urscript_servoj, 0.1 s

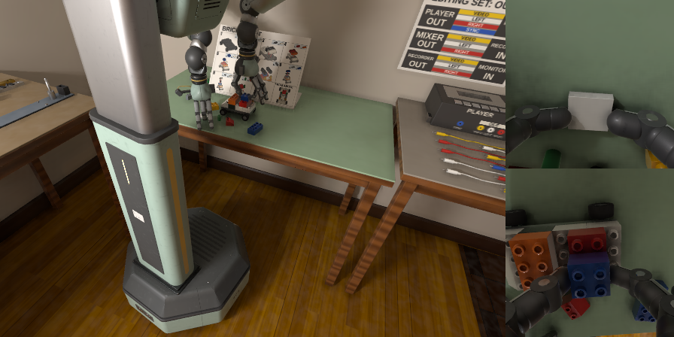R joints 88 9 -122 108 -61 -12 -94, 383 -30 829, 1 -2 -100, 19 -98 2, 25, tips 0 -22 144, 23 78 145, 0 20 146, -23 78 145. L joints 64 27 -120 118 -55 -42 33, 270 91 740, 5 -8 -100, 76 65 -1, 25, tips 0 22 128, 23 -98 133, 0 -21 129, -23 -95 135. Torso joints 796. Base. Camera -510 -574 1299, 68 37 -63, 52 -85 7
servoj([1.5440, 0.1548, -2.1311, 1.8859, -1.0571, -0.2043, -1.6398]) # right
rq_move(205) # right
set_thumb([0.000, -0.022, 0.144]) # right
set_index([0.023, 0.078, 0.145]) # right
set_middle([0.000, 0.020, 0.146]) # right
set_ring([-0.023, 0.078, 0.145]) # right
servoj([1.1189, 0.4716, -2.0973, 2.0543, -0.9590, -0.7326, 0.5781]) # left
rq_move(204) # left
set_thumb([0.000, 0.022, 0.128]) # left
set_index([0.023, -0.098, 0.133]) # left
set_middle([0.000, -0.021, 0.129]) # left
set_ring([-0.023, -0.095, 0.135]) # left
set_torso([0.796])
set_base([0.000, 0.000, 0.0000])

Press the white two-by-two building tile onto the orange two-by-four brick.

servoj([1.5421, 0.1543, -2.1326, 1.8835, -1.0579, -0.2023, -1.6403]) # right
rq_move(232) # right
set_thumb([0.000, -0.021, 0.144]) # right
set_index([0.023, 0.079, 0.145]) # right
set_middle([0.000, 0.017, 0.146]) # right
set_ring([-0.023, 0.077, 0.145]) # right
servoj([1.1274, 0.4652, -2.0914, 2.0681, -0.9921, -0.7401, 0.6124]) # left
rq_move(234) # left
set_thumb([0.000, 0.009, 0.121]) # left
set_index([0.023, -0.089, 0.139]) # left
set_middle([0.000, 0.000, 0.118]) # left
set_ring([-0.023, -0.090, 0.139]) # left
set_base([0.000, 0.000, 0.0002])
